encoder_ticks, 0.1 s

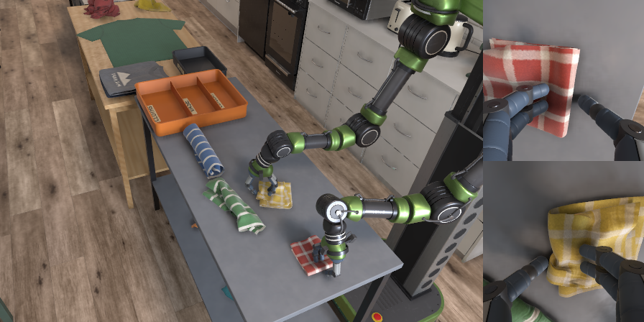R joints 4 15 84 -12 -69 -157, 593 -268 20, -12 6 -99, -90 42 13, 39, tips 0 -28 145, 12 28 146, -12 28 146. L joints -18 19 78 -31 -105 -79, 560 104 20, 0 -14 -99, 1 99 -14, 36, tips 0 27 145, 12 -26 147, -12 -26 147. Torso joints 688. Base. Camera 1160 633 1083, -35 -67 -65, -91 42 5
2091,2214,3007,1915,1267,256,39,0,-28,145,12,28,146,-12,28,146,1843,2265,2935,1690,852,1150,36,0,27,145,12,-26,147,-12,-26,147,688,0,0,2048

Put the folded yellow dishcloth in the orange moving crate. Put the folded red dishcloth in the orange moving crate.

2088,2201,3020,1909,1283,262,38,0,-27,145,12,26,146,-12,26,146,1834,2270,2924,1675,849,1157,34,0,25,145,12,-24,146,-12,-24,146,687,0,0,2048
